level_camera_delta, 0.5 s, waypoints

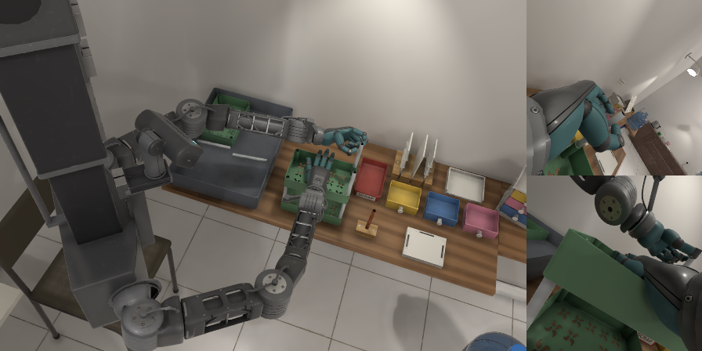R 271 1388 1070, 16 85 50, 26 -52 81, 30, tips 55 104 75, 27 143 97, 4 154 102, -18 146 97. L 400 1228 1078, 67 5 -74, -74 1 -68, 13, tips 17 -27 106, 17 -67 107, 6 -43 74, -10 -40 66. Base. Camera 1500, 5 79 61, 100 -6 0

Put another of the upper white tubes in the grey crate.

R493527495500500501485i500491509m500499501r500496505 L503503497500500500499t500498500i500502500m500500500r500500500 B500500500
